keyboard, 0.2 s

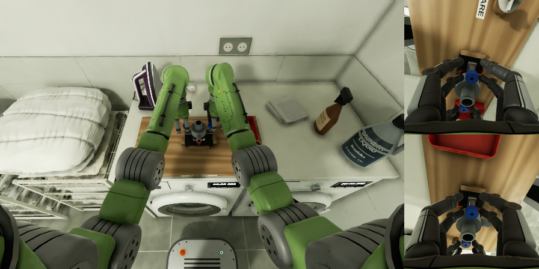R 58 615 497, 0 100 0, 20 0 -98, 29, tips 18 -23 147, 18 22 147, -18 23 147, -18 -23 147. L -88 614 485, 0 100 0, -20 0 98, 30, tips 18 23 147, 18 -23 147, -18 -23 147, -18 24 146. Base. Head 0 54. Camera 744, 0 81 58, 100 0 0

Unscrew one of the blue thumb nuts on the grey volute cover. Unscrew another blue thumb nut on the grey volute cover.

R> s7 e25 L> d1 w7 e25
